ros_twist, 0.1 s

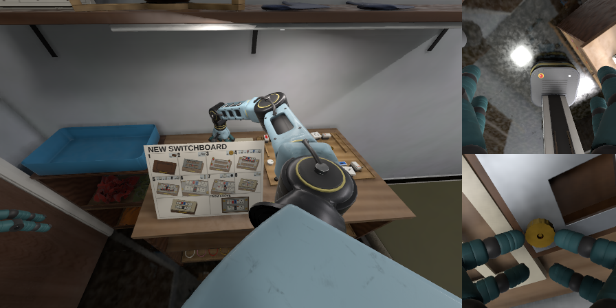R 505 -552 43, 2 -9 -100, 97 26 -1, 24, tips 18 -19 109, 19 21 109, -19 17 108, -19 -17 108. L 523 142 271, 0 0 -100, 0 -100 0, 112, tips 19 66 131, 19 -66 131, -19 -66 131, -19 66 131. Base. Head -54 46. Camera 101 -67 625, 40 -57 -72, -81 -58 0

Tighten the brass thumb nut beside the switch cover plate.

right_twist: {linear: {x: 0.029, y: 0.026, z: 0.003}, angular: {x: 0.01, y: 0.01, z: 2.01}}
right_gripper: {position: 0.033}
right_thumb: {thumb_x: 0.000, thumb_y: 0.000, thumb_z: 0.000}
right_index: {index_x: 0.000, index_y: 0.000, index_z: 0.000}
right_middle: {middle_x: 0.000, middle_y: 0.000, middle_z: 0.000}
right_ring: {ring_x: 0.000, ring_y: 0.000, ring_z: 0.000}
left_twist: {linear: {x: 0.000, y: 0.000, z: 0.000}, angular: {x: 0.00, y: 0.00, z: 0.00}}
left_gripper: {position: 0.112}
left_thumb: {thumb_x: 0.000, thumb_y: 0.000, thumb_z: 0.000}
left_index: {index_x: 0.000, index_y: 0.000, index_z: 0.000}
left_middle: {middle_x: 0.000, middle_y: 0.000, middle_z: 0.000}
left_ring: {ring_x: 0.000, ring_y: 0.000, ring_z: 0.000}
cmd_vel: {linear: {x: 0.000, y: 0.000}, angular: {z: 0.00}}
head: {pan: 0.00, tilt: 0.00}
